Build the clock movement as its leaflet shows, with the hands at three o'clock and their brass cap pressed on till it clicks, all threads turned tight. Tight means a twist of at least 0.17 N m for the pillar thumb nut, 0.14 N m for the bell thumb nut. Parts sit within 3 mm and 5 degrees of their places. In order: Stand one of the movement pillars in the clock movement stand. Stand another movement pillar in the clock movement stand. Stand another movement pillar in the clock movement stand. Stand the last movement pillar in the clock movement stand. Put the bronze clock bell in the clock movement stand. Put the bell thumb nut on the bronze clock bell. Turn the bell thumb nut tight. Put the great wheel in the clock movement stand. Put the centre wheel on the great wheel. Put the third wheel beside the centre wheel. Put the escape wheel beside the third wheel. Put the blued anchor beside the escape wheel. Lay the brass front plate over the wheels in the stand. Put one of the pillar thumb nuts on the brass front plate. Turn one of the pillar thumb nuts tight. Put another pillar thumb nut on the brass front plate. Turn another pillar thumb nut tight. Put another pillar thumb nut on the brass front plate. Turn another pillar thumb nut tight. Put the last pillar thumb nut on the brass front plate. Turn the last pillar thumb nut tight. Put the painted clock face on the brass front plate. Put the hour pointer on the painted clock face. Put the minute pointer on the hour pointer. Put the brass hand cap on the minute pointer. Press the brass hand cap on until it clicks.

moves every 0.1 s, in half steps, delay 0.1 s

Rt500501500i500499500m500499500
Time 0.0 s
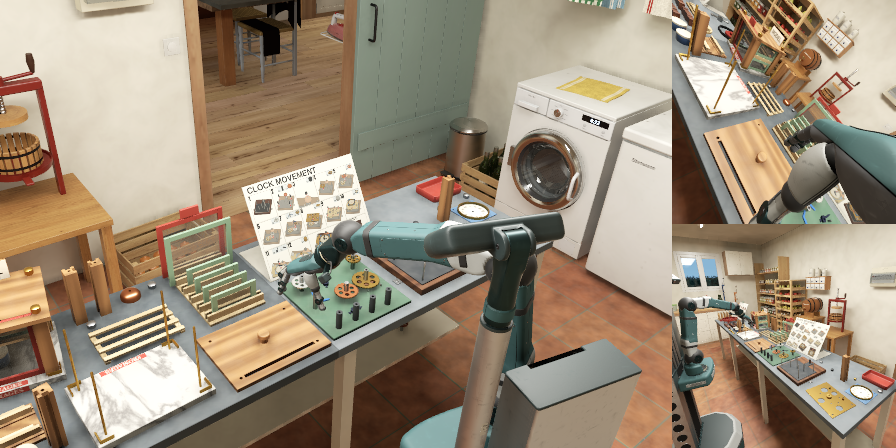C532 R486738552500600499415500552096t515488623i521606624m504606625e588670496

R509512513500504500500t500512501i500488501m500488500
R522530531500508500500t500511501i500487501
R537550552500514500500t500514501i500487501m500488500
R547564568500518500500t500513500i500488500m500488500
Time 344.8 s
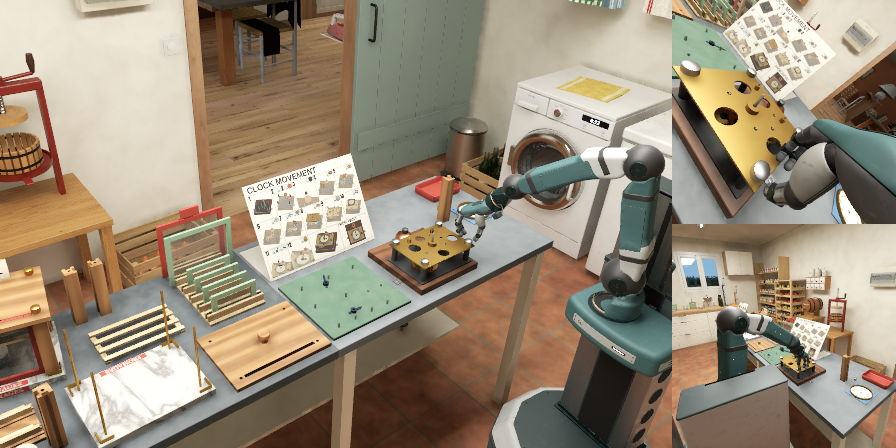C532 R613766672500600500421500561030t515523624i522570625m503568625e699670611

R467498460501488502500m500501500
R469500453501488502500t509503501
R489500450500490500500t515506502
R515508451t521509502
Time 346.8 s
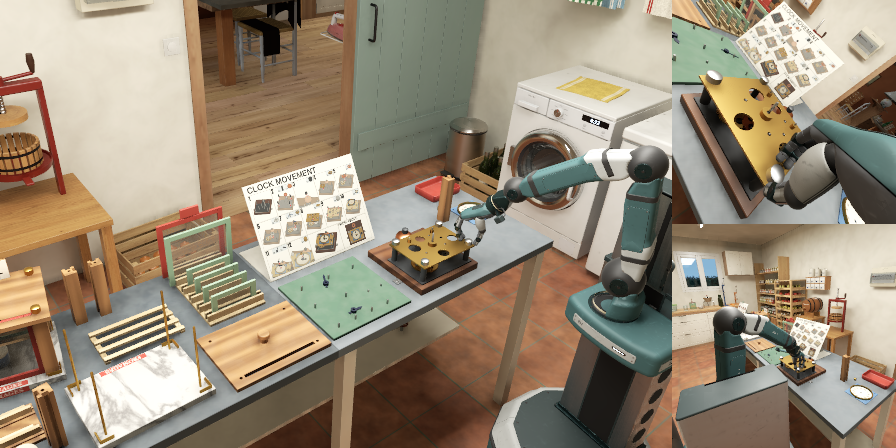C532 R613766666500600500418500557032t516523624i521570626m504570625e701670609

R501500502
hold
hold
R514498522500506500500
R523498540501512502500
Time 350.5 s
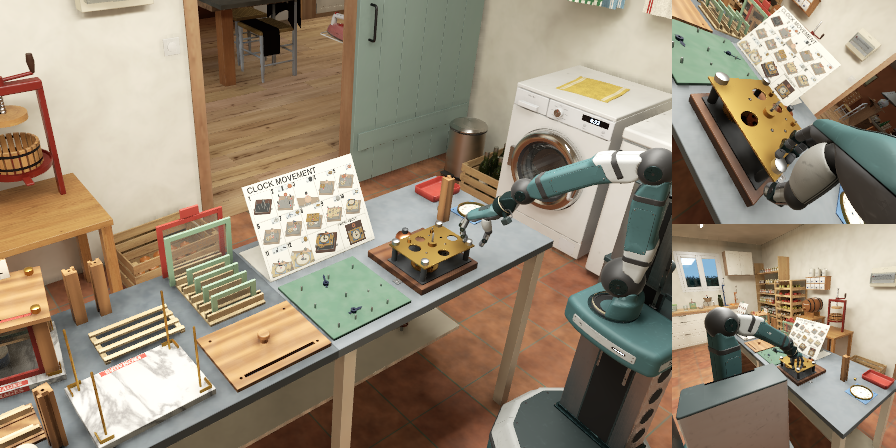C532 R617764664499600501419499559037t515523624i525576626m504575626e707669605

R468508517500496497500i498494500m500499500
R466500479502490499500i500498500m501502500
R481498472500490500500
R492500486500496500500i501501500
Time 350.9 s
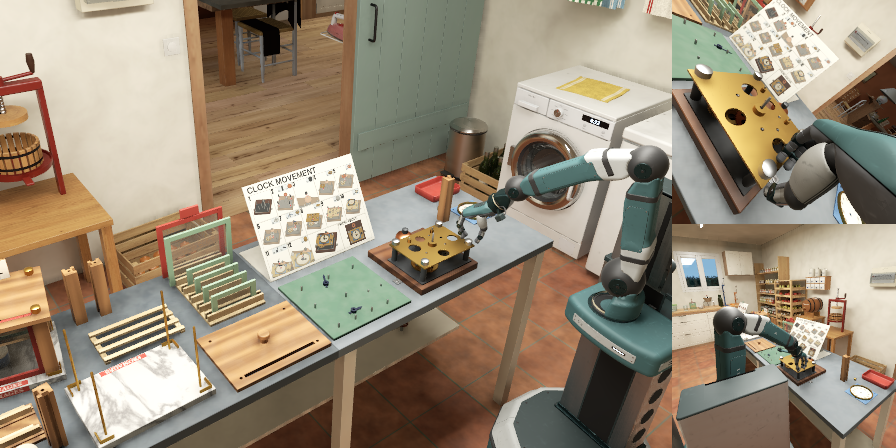C532 R614765668500600500419500558031t515523624i521569625m504569625e702670609

Ri500501500
hold
hold
hold
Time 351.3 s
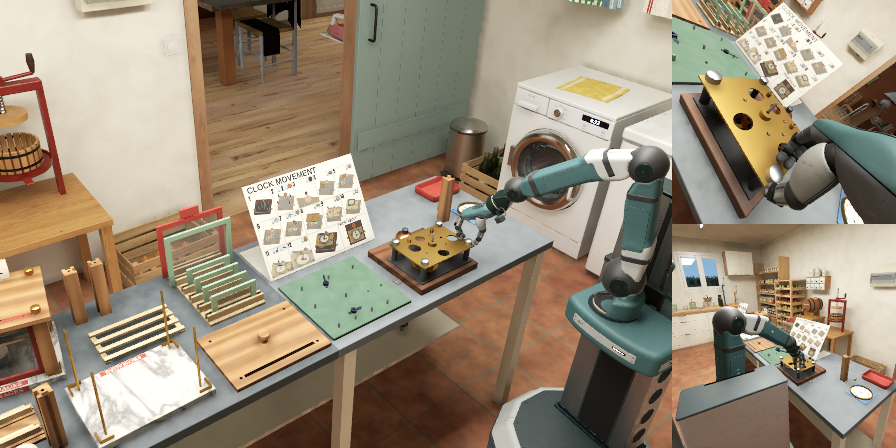C532 R613765666500600500418500557032t515523624i521570625m504570625e702670608

R513502520500506500500
R522504538500512500500
R502502539
R474500522500500500500
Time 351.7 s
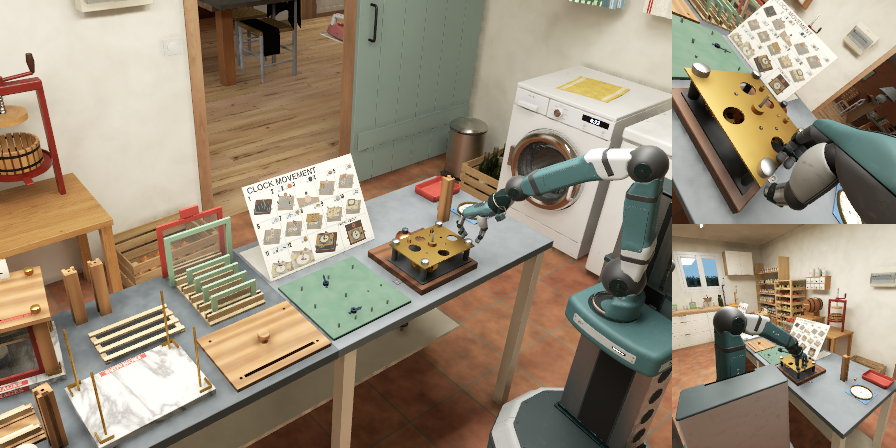C532 R615766670500600500421500561032t515523624i521570625m505570625e701670609

R465500497500494500500
R468502474500490500500
R468500459500488500500t503502500
R467500455500488500500t509504501
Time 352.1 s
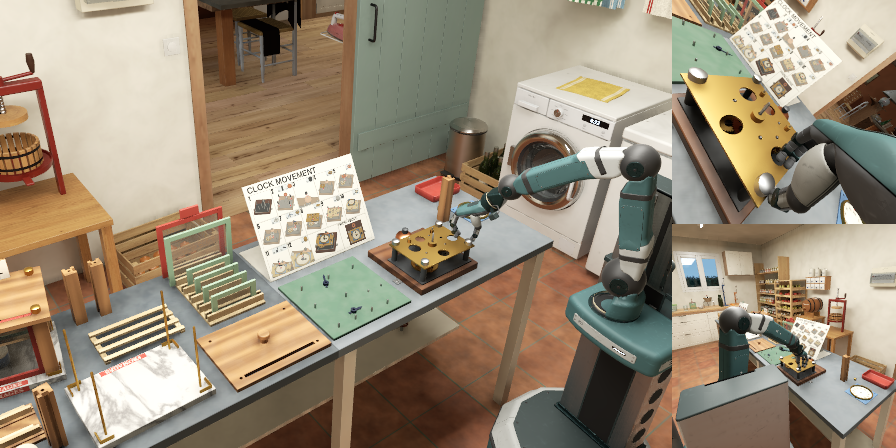C532 R609766669500600500418500557035t504520623i521570625m505570625e698670611

R488500451500490500500t515507501
R513504452t524512502
R534508459500498503500t519512500
R548500470t504502500
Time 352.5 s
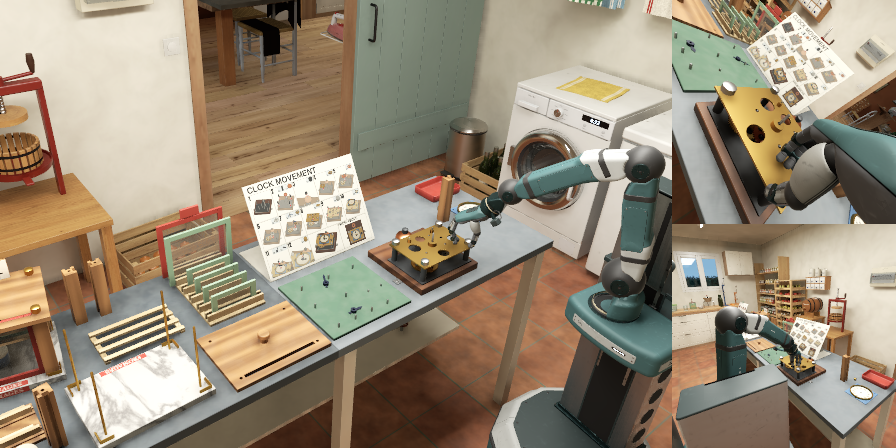C532 R608766660501600500414500552031t516524624i521570625m505570625e700670609

R544498499500506500500t497498500
R537500532499514498500
R540502552499518498500m499497500
R547504565499520498500
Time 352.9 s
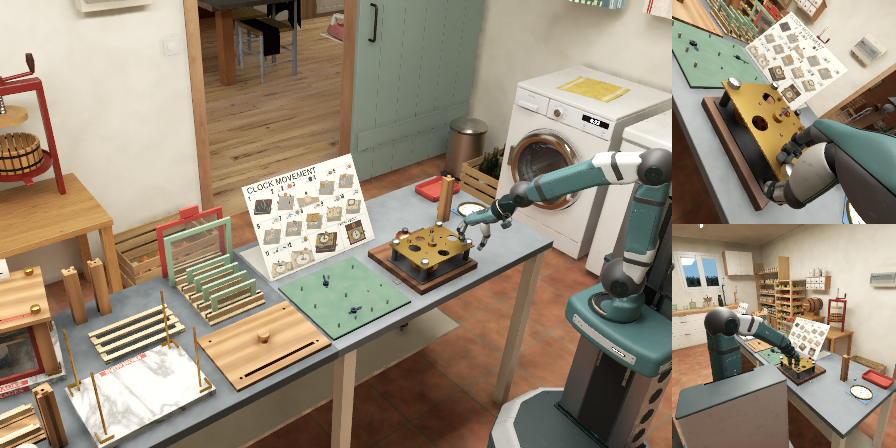C532 R615765660499600501417499555036t516524624i521570625m509580626e706669605

R524504560499514498500m496484498
R494506560t499500500i495490499m498486497
R463502544i498489499m499497499
R456500524500498500500i500497500m500502500
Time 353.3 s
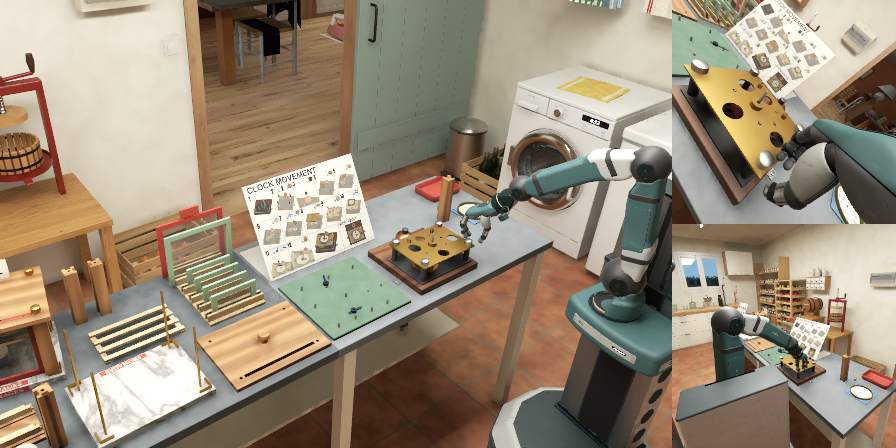C532 R616766671500600500421500561031t515523624i521571625m504567625e703670608

R462500497500492500500i499500500
R468500472500490500500i500502500
R468500459501488502500
R469500453501488502500t509501501
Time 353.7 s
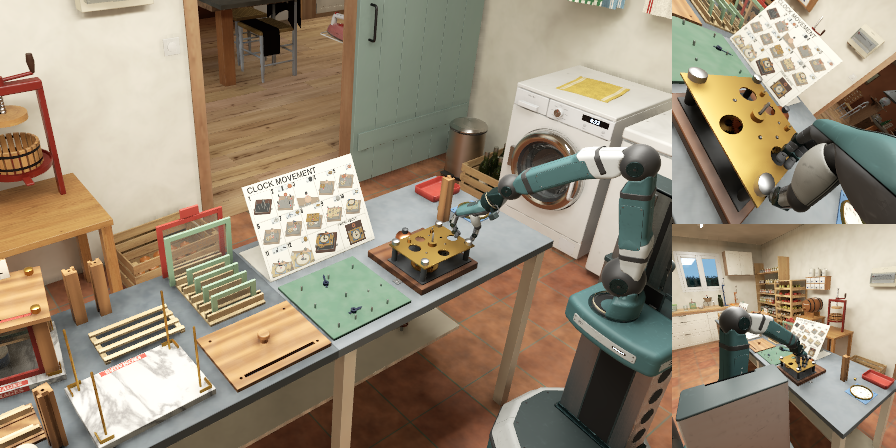C532 R609766669500600500418500557033t503522623i521570625m504570625e698670612

R489500450500490500500t518503502
R515504448t526507503
R534510456498498501500t523508501
R545502473498502501500t505502500
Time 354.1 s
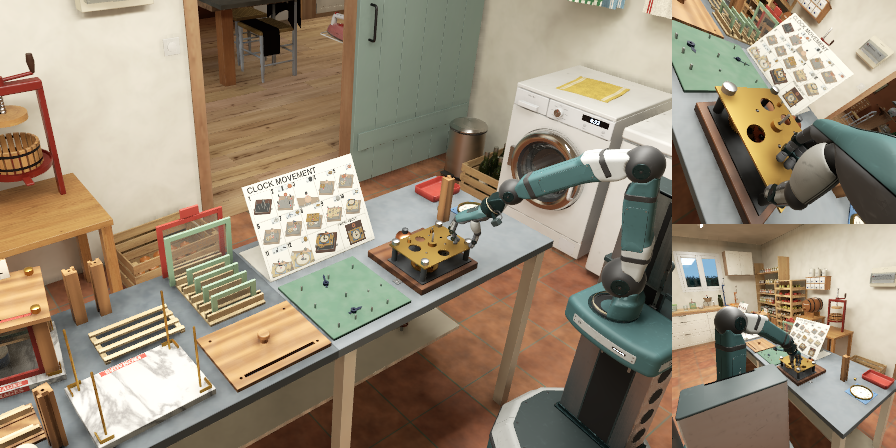C532 R608766660500600500414500551032t516523625i521571625m504570625e700670609

R544498501500508500500t498499500
R537500532500514500500t495498500
R542502551499516498500t496499500
R548502562499518498500m496491499
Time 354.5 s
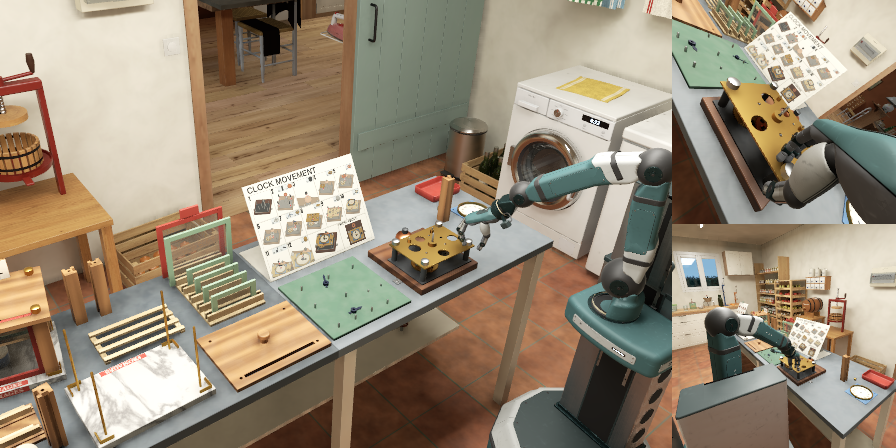C532 R615765660499600501417499555037t517524624i521571625m508582627e706669605

R522504559499514498500i498498500m497484497
R489504549i497486499m499491498
R464502513500496500500i499490499m500499500
R464500477502488499500i500498500m501502501
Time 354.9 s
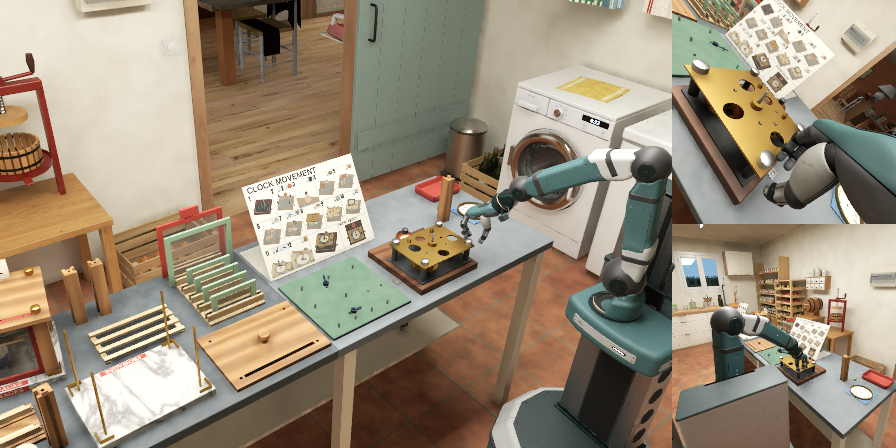C532 R616766670500600500421500561030t515523624i521570626m503568625e703670608

R481498472i500501500
R492498486500496500500
Rm500501500
R499500498
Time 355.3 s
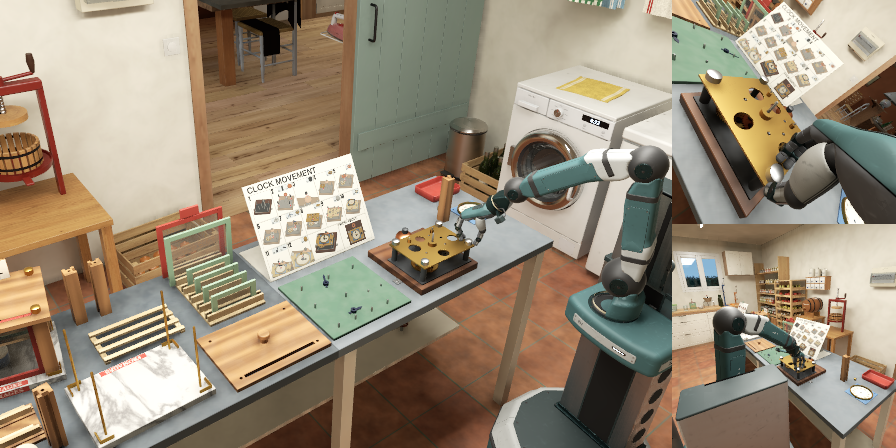C532 R613766666500600500418500557031t515524624i521570625m504570626e702670609

hold
hold
hold
R499500498
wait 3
R500472500
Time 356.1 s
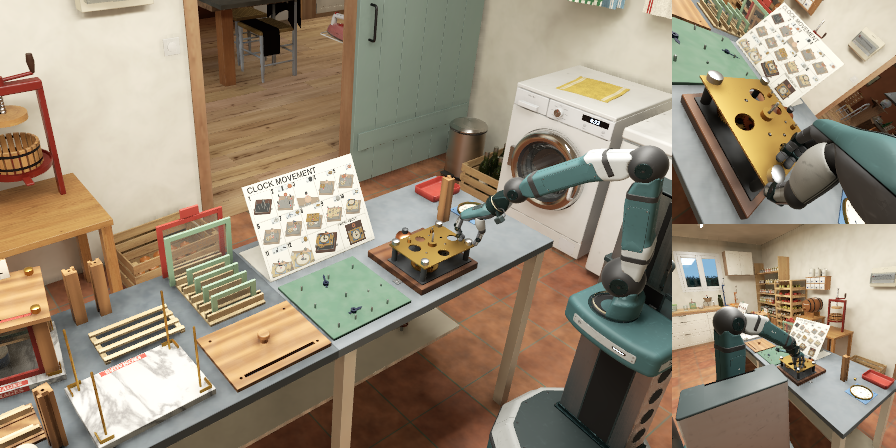C532 R612766665500600500418500557031t515524624i521570625m504570626e701670609

R500444500
R500426500
R500430500
R500456500
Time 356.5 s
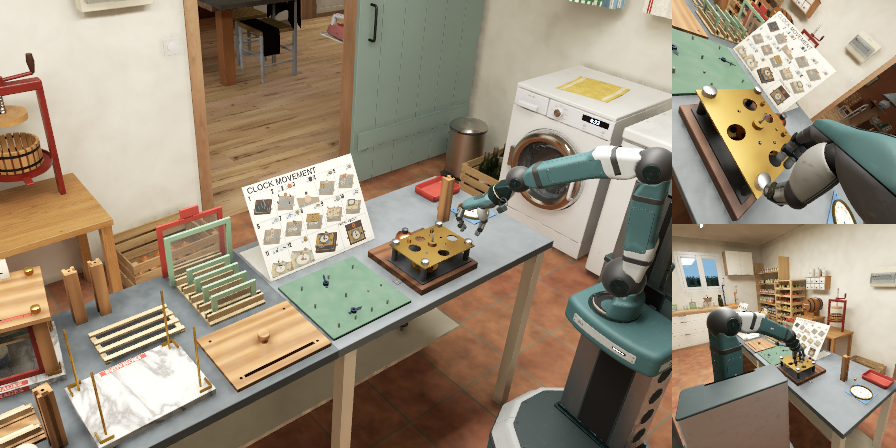C532 R612755666500600500418500557031t515524624i521570625m504570626e705669606

R500484500
hold
R500500500
hold
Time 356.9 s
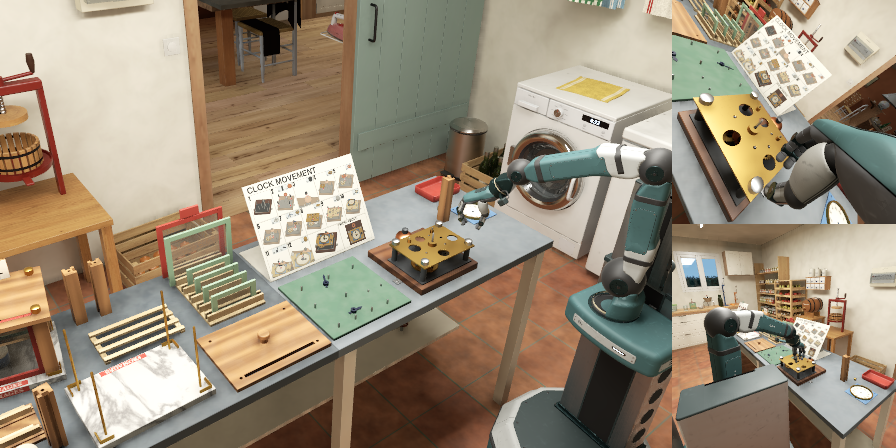C532 R612751666500600500418500557031t515524624i521570625m504570626e707669605

hold
B503500502
B510500508
B522500517
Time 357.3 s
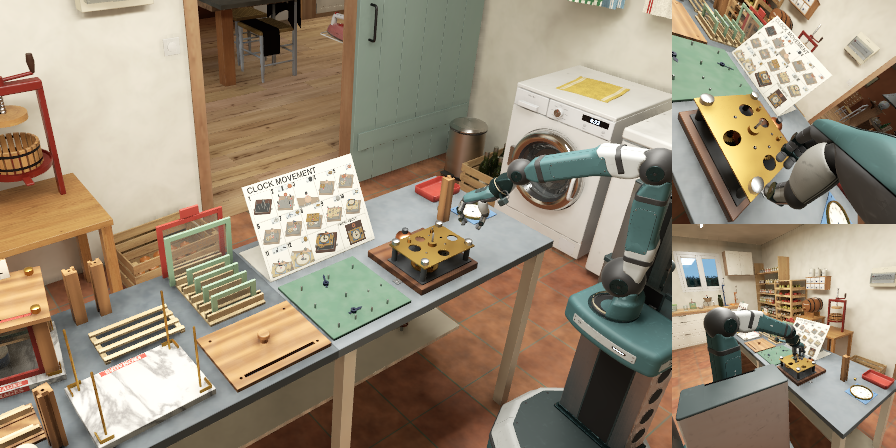C532 R612751665500600500417500557031t515524624i521570625m504570626e707669605

B534501526
B545501535
B553502542
R499500498 B561503548
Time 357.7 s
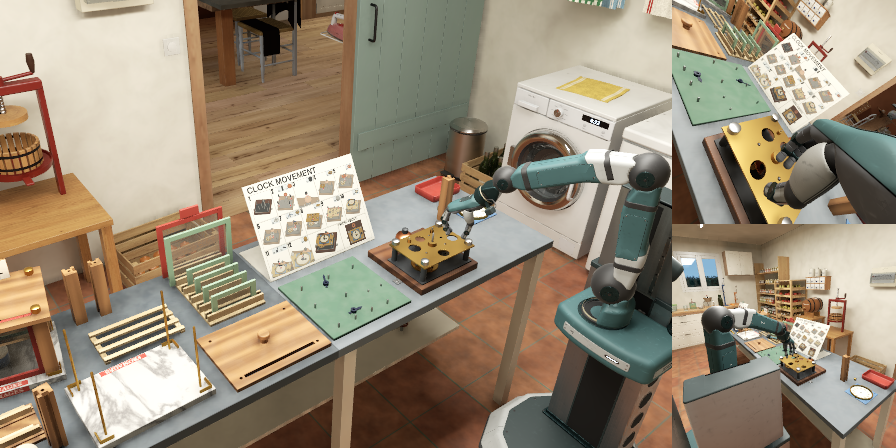C532 R596751648500600500413500550031t515524624i521570625m504570626e697669597

B567503552
B570503552
B571504554
B569504554
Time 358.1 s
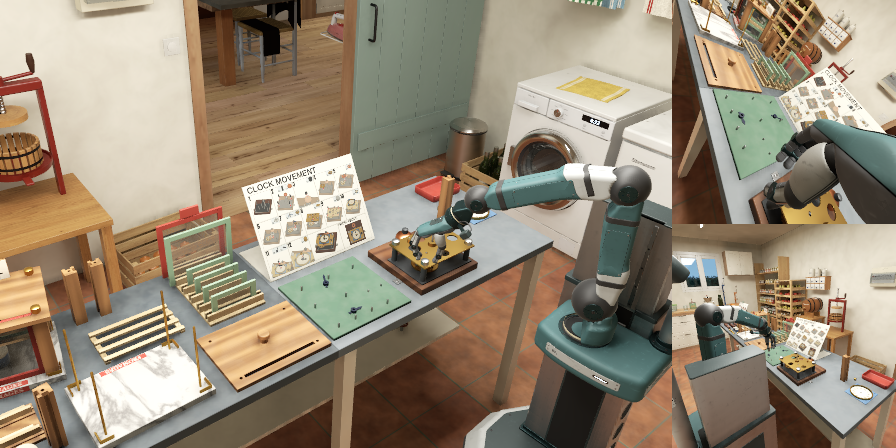C532 R569751613500600500407500536031t515524624i521570625m504570626e677669578

B565503550
B560503544
B553502540
B544502533
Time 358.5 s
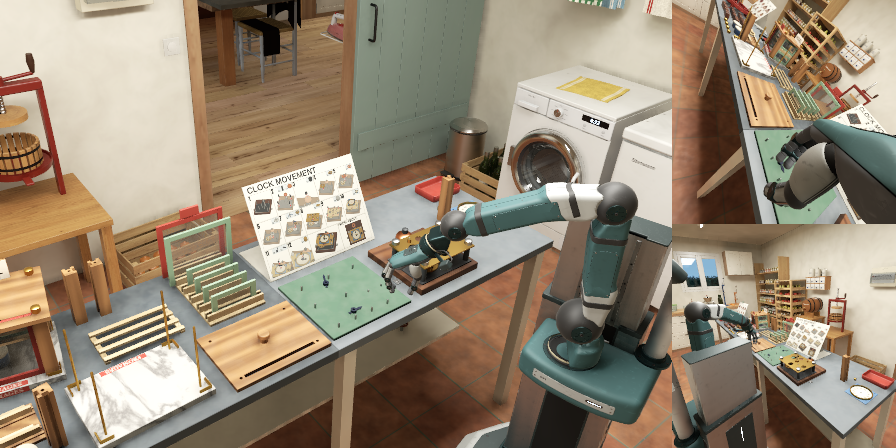C532 R549751577500600500403500523031t515524624i521570625m504570626e661669557

B533501524
B521501516
R501500504
B501500495
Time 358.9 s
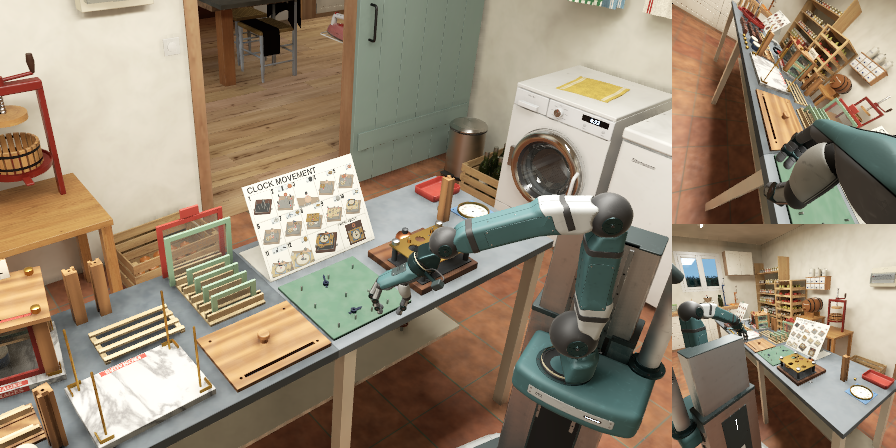C532 R541751559500600500401500517031t515524624i521570625m504570626e653669545

B499500482
B500500469
B500500457
B500500446
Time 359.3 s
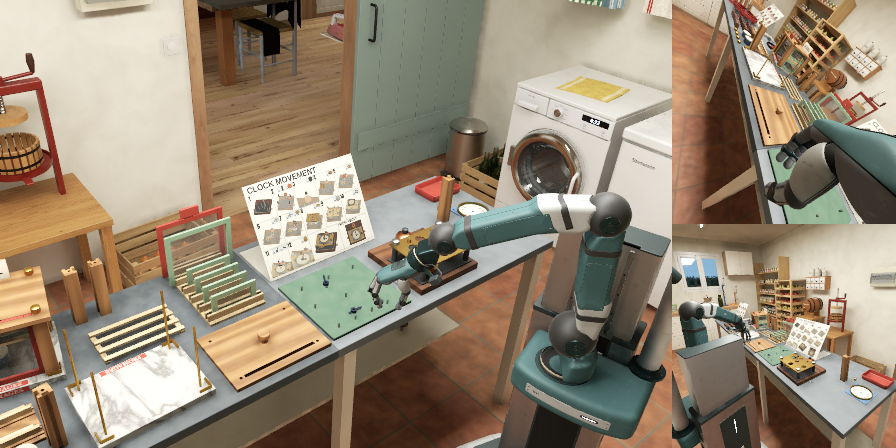C532 R542751567500600500403500523031t515524624i521570625m504570626e652669545

R501498502 B500500436
B500500428
B500500422
R501500502 B500500420
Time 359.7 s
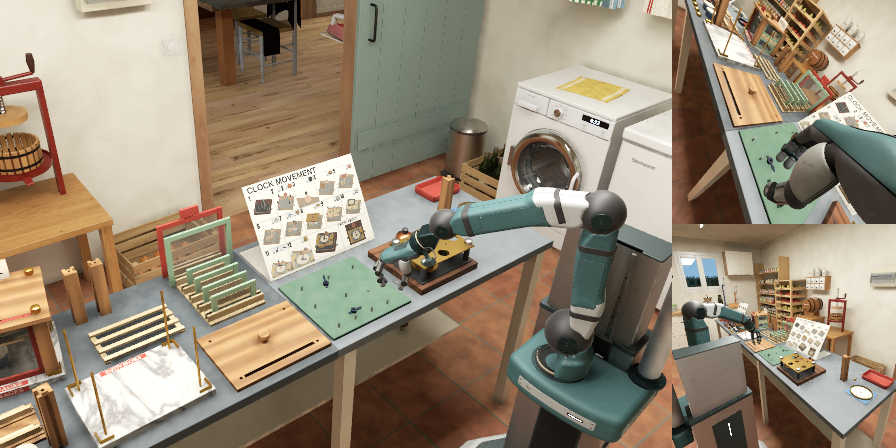C532 R546751589500600500409500540031t515524624i521570625m504570626e650669547

B500500419
B500500420
B500500423
B500500428
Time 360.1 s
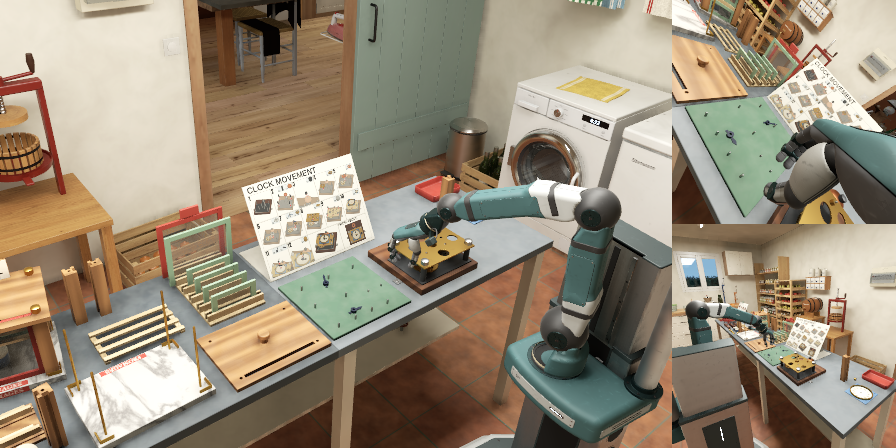C532 R557751615500600500420500560031t515524624i521570625m504570626e648669550

B500500436
R500500500 B500500445
B500500457
B500500470
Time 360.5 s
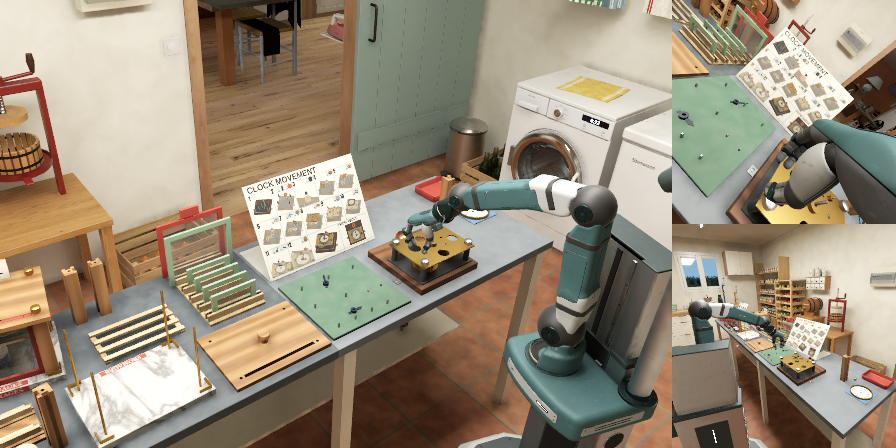C532 R568751633500600500432500573031t515524624i521570625m504570626e647669553

R500500500 B500500483
R498500499
hold
hold
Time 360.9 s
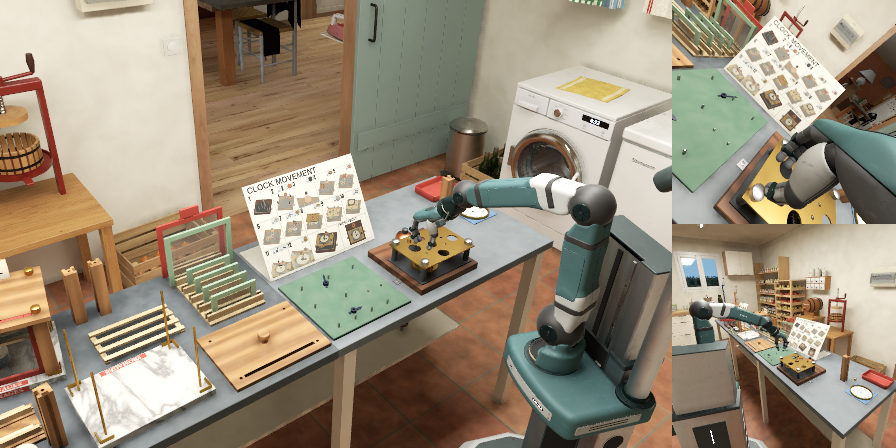C532 R572751637500600500435500576031t515524624i521570625m504570626e647669554

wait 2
Rt500497501i500505501m500497498
Rt500487502i498516502m500484488
Rt500474501i496526501m501474469
Rt500470498i495526498m502478459
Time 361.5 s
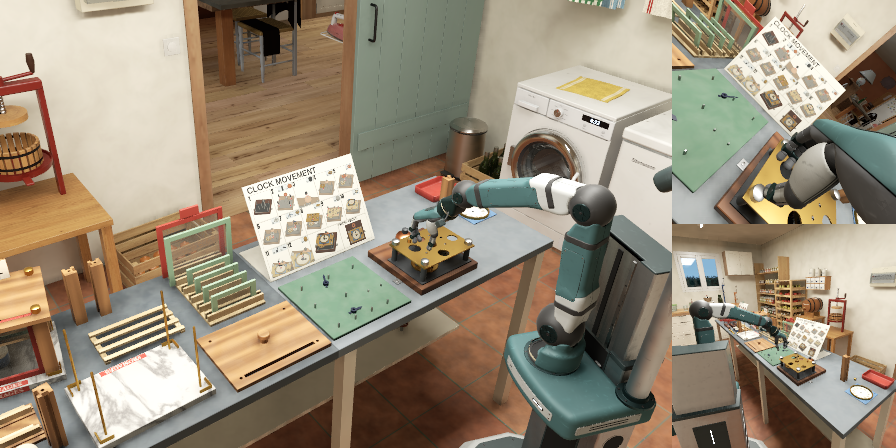C532 R571751637500600500435500576036t515520625i521576627m504565622e647669554

Rt500476496i496520496m502489463
Rt500487497m501497482
Rm500499494
Rm500501496
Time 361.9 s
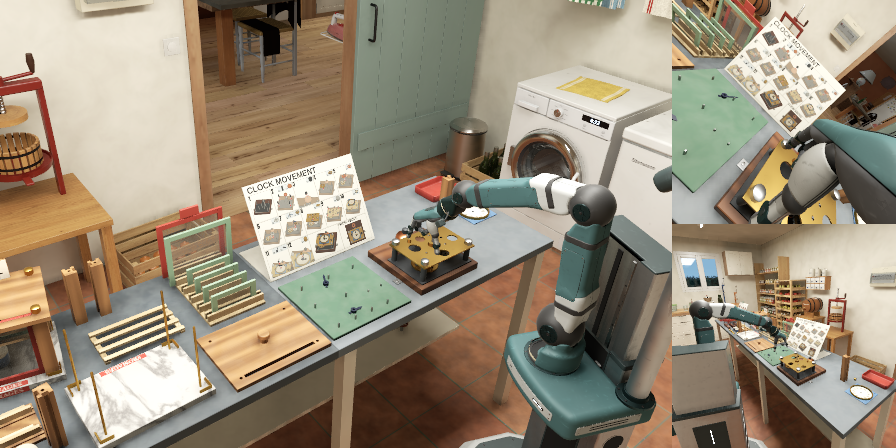C532 R571751637500600500435500576069t515490623i516604624m506543578e647669553

R502500504t500508501i499496501
R515502524500506500500t500511501i499489501
R529502547500514500500t500514500i500489501
R545504572500520500500t500511497i500487496
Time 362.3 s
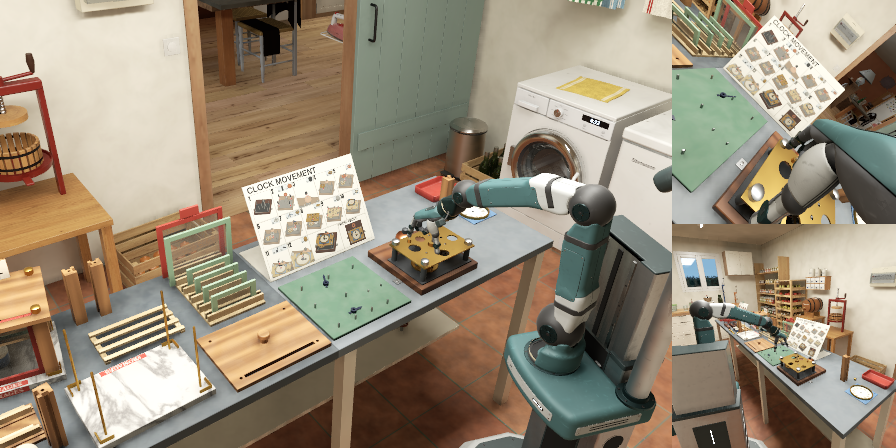C532 R573751638500600500436500577062t515495624i515600625m506544574e647669554

R558506589500524500500t500512491i500487489
R566506598500526500500t501513484i501486483
R568506599500524500500i501489487
R569506601501522498500t501511490i502490493
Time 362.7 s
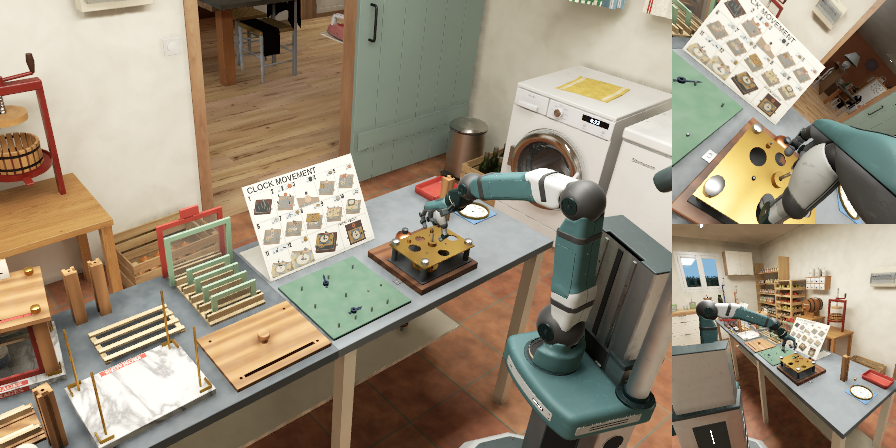C532 R582752654500600499449500586036t516511616i515581615m506544574e643670560

R568508602503522500500t501511496i501490498
R568510602503522500500t501510498i502488499
R569514601501520498500t500503499i500499499
R569518598501518498500t499501499i500499499m500499498
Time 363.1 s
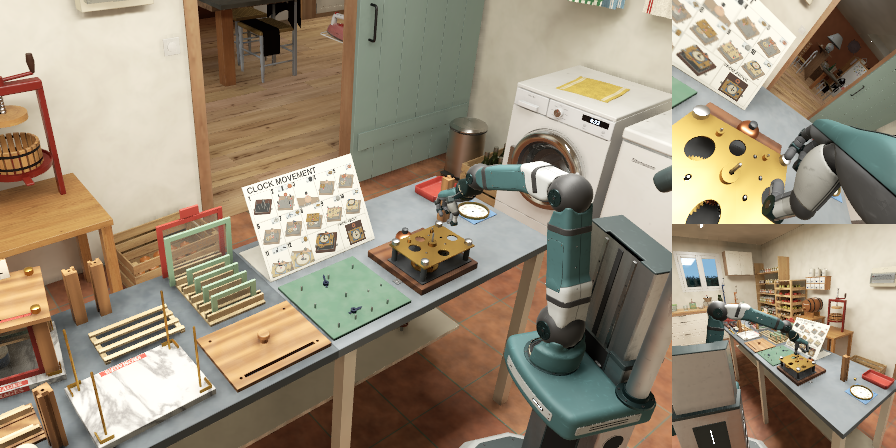C532 R595754674500600500463500593017t517524607i517568608m506544574e640672572

R569522598503518500500t500502500i500497500m500499500
R567526597502518501500t500499500i500497500
R566530598500516500500t500499500i501495500m500500499
R564536594501514498500t501504500i500498500m500501501
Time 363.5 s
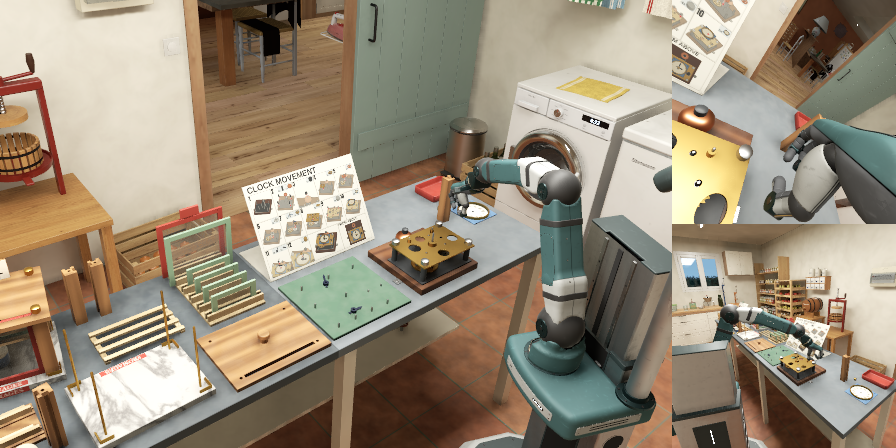C532 R608758694500600499476501597013t517526606i518565607m506543574e639677586

R564542591503514500500t501504500
R562548590503514500500t501504500
R559552591503512500500t500499500i500499500
R560554589503510500500t500501499i501497499m500500498
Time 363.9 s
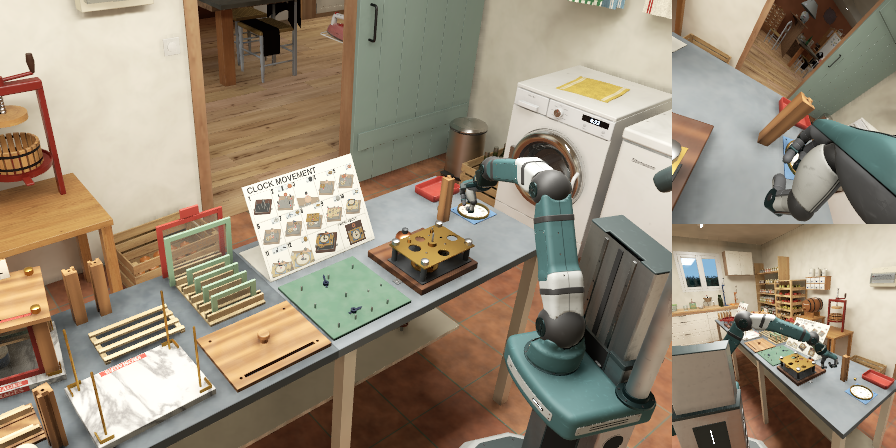C532 R620766713500600499485501599010t518529606i518563607m506544574e640686602

R559554588503510500500t499500500i500499500m500499500
R557554584502510501500t500503499i500498499m500500499
R553556578500510500500t500501501i499502501m500500501
R539558558
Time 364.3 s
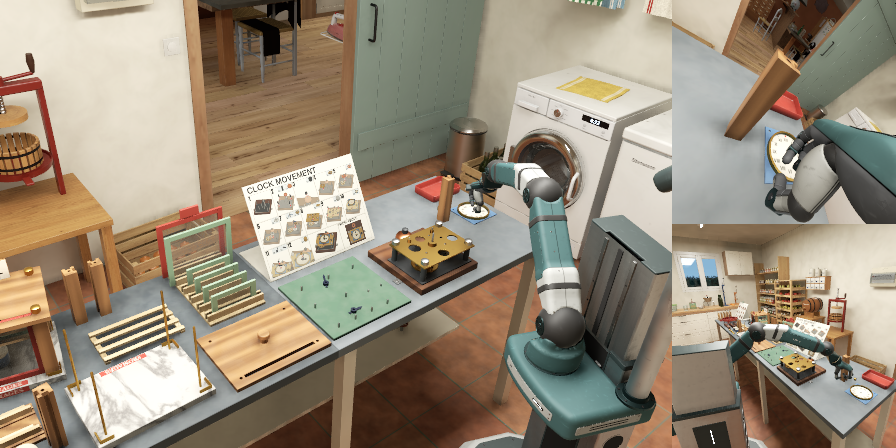C532 R631777730500600499493501600008t517529606i518562607m506543574e643699617

R522558534503502500500t500500501
R509540514
hold
R502502501
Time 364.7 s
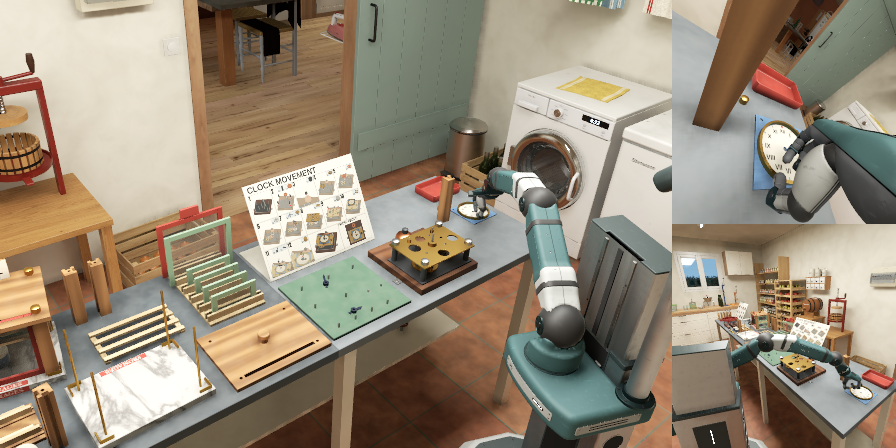C532 R637788739500600499496501600008t517530607i518564608m506544574e645710625

hold
R502502501
R503518500
R504534501500502500500t500505500i500495500
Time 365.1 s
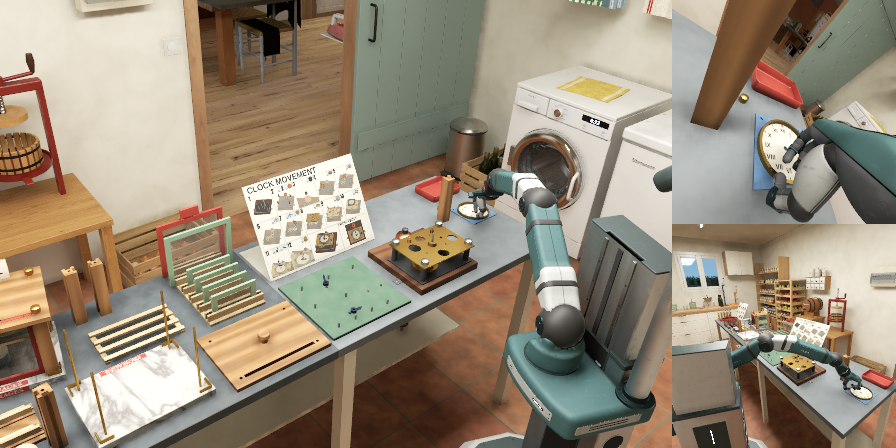C532 R637788739500600500496500600008t517530607i518564608m506544574e645710625

R502532501i501495500
Ri501495500
R500502500i501495500
R500502500t500501500i500495500
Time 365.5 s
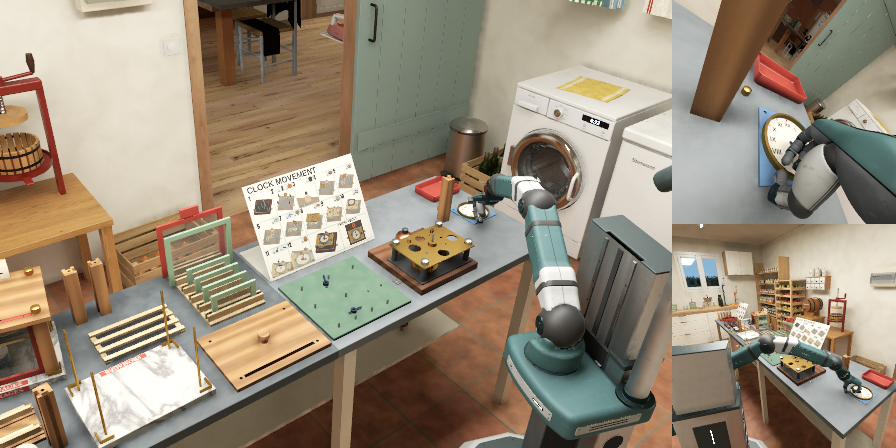C532 R637793739500600500497500600002t517535607i518559608m506544574e645712627

R500502500500500500500t500501500i500495500
Rt500497500i500495500
Rt500501499i500498499
Rt501510495i502492495m500500498
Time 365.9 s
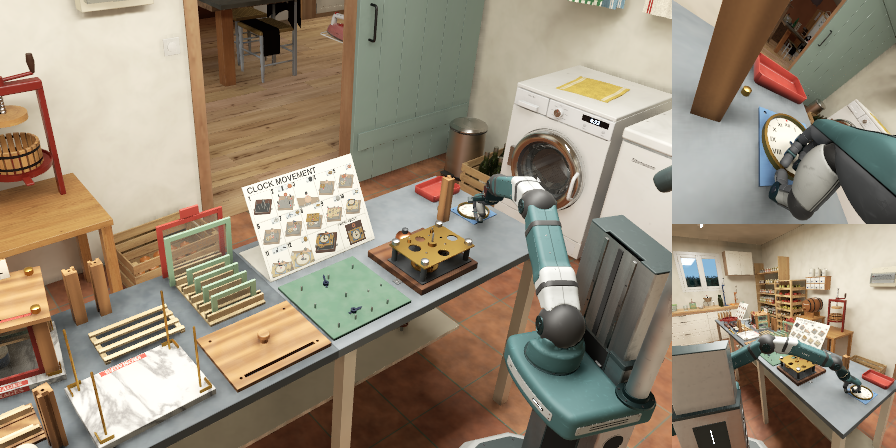C532 R637793739500600500497500600000t517535607i519554608m506544574e645712627

Rt502517491i503487491m500500497
Rt502517490i503486490m500500497
Rt502517490i502485490m500500497
Rm500500497
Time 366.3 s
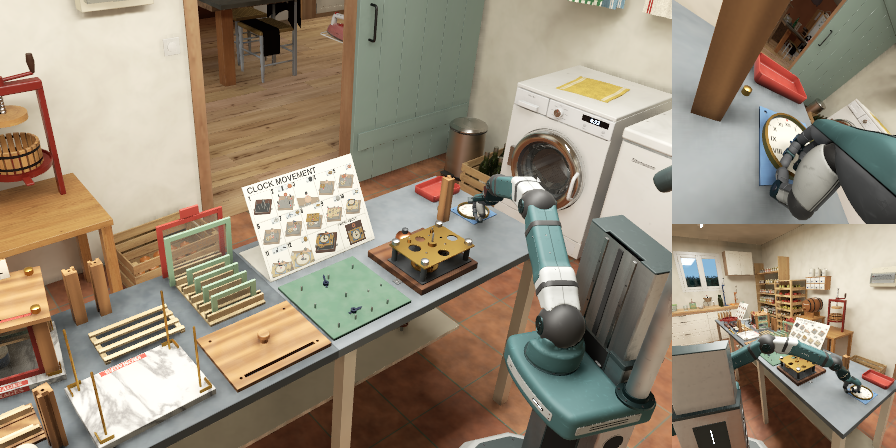C532 R637793739500600500497500600000t517537606i520552607m506544571e645712627

Rt503517489m500500497
Rm500500497
hold
R500498500m500500497
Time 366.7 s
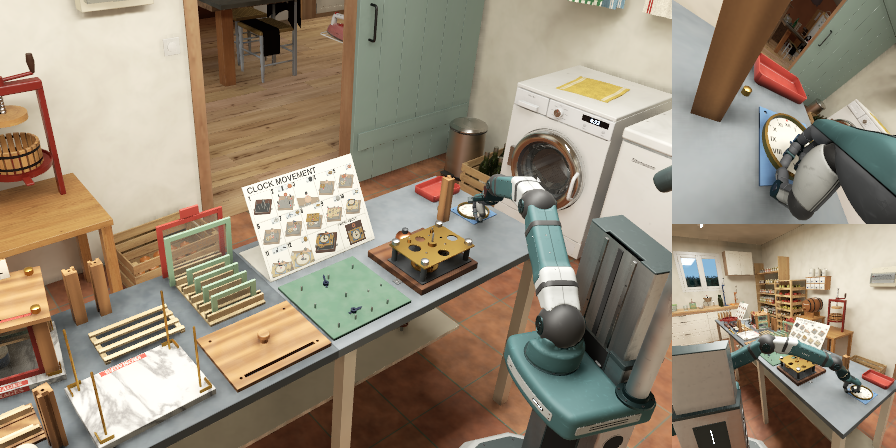C532 R637793739500600500497500600000t517538606i520552607m507544567e645712627

R500496500
R500494500m500500497
R500492500
R500490500503500500500
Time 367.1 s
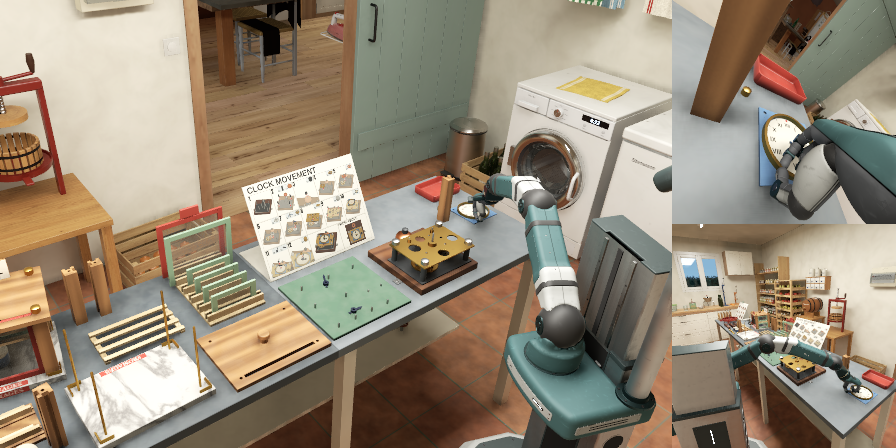C532 R637793739500600500497500600000t517538606i520552607m507544564e645712626

R500488500m500501499
R501484498507500500500
R501480498510500500500
R500474497513500500500
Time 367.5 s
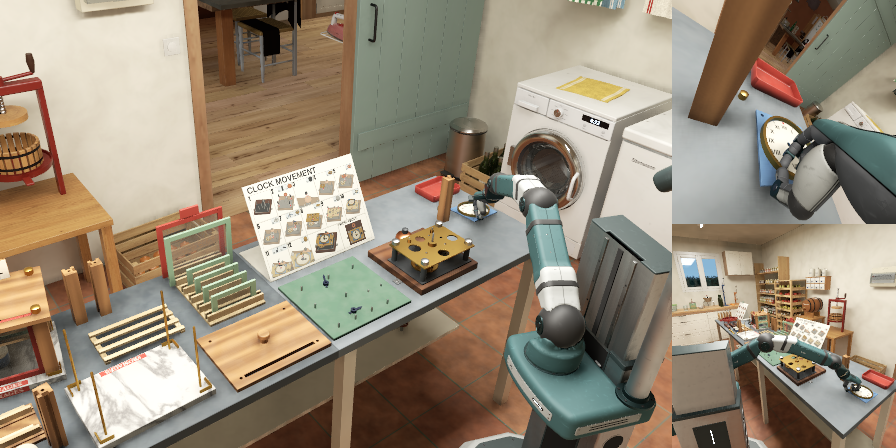C532 R638790739500600504497496600000t517538606i520552608m507545563e645710625

R498472499514500501500i503484488
R498474499514500501500
R500476500514500501500
R500478500513500500500
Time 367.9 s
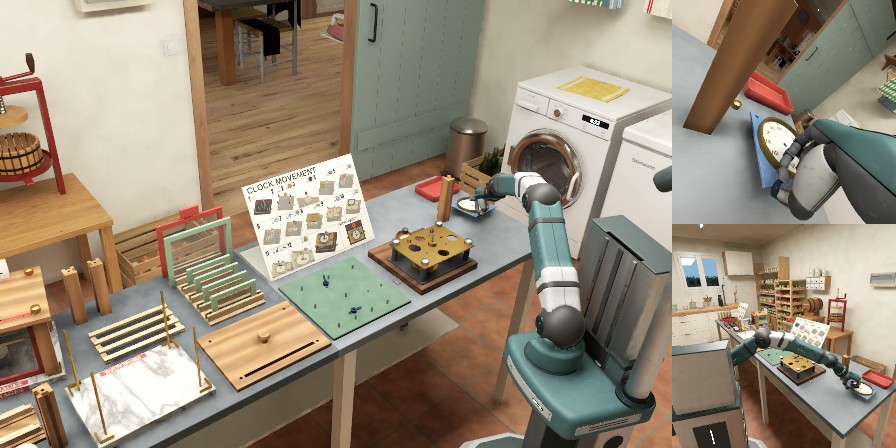C532 R638785739499599513497487599000t517538606i519552608m507545563e645705622

R500482500510500500500
R500488500
hold
hold
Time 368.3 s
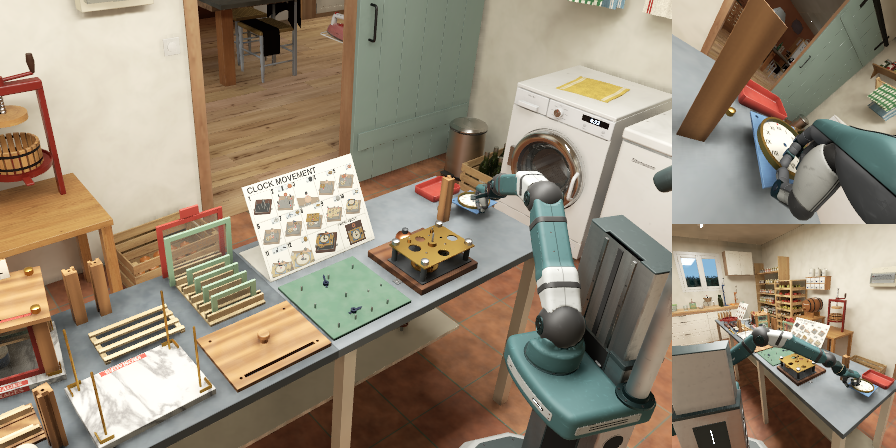C532 R638782740499598519496481598000t517538606i519552608m507545563e646702620

R499484494
R500468490
R501446486
R502432481
R501420478
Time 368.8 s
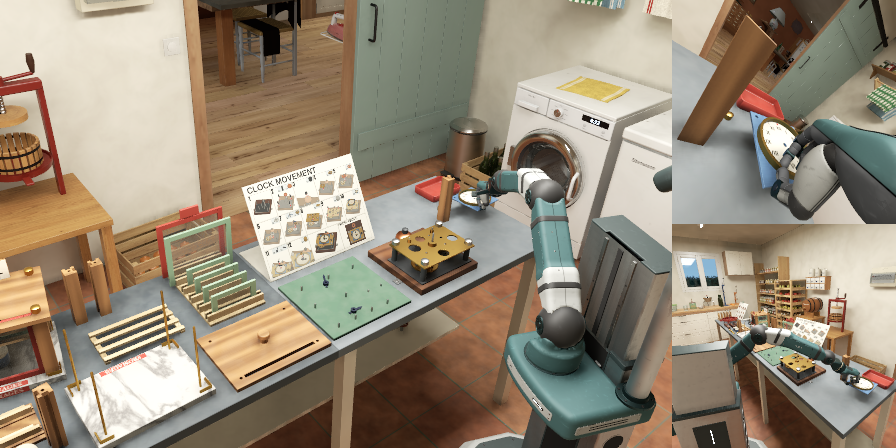C532 R638776738499598519496481598000t517538606i519552608m507545563e646699617

R502412474
R502410474
R504412475
R501420478
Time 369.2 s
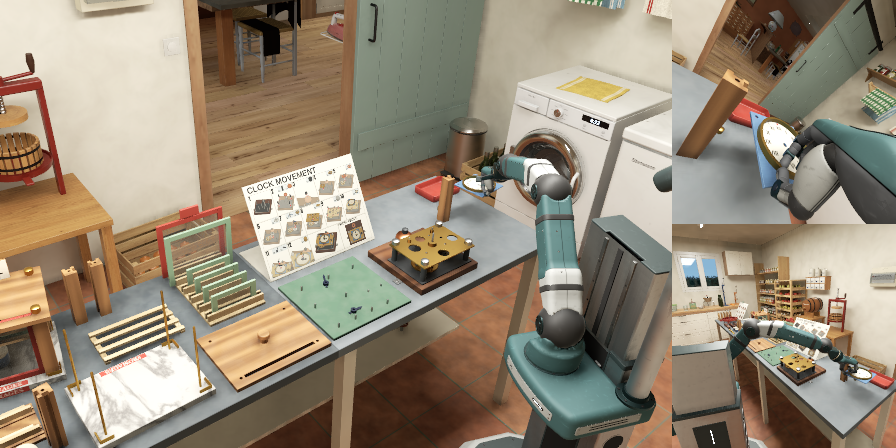C532 R638759733499598519497481598000t517538606i519552608m507545563e646691610

R501432478t504516490i504484486
R501450468
R503468457
R505486441502502501500
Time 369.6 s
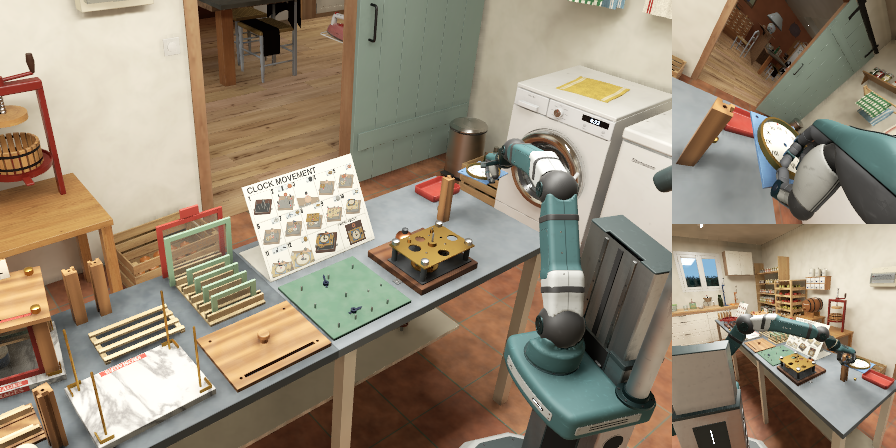C532 R639746728500598519497481598000t517538606i519552608m507545563e646686603

R506500429
R508514418
R508522413
R508526410
